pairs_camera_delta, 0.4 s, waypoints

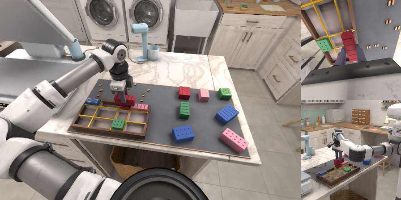R -116 -13 628, 1 66 75, 15 -74 65, 29. Base. Head 9 49. Camera 1450, 0 -66 -75

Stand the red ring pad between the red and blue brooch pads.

position x=-80 y=-8 z=+9 rotation rx=+0.4 ry=-0.1 rz=+0.4 grip=-28 | base forward=+0 left=+0 turn_left=+0.0 | head pan=-0.2 tilt=+0.0
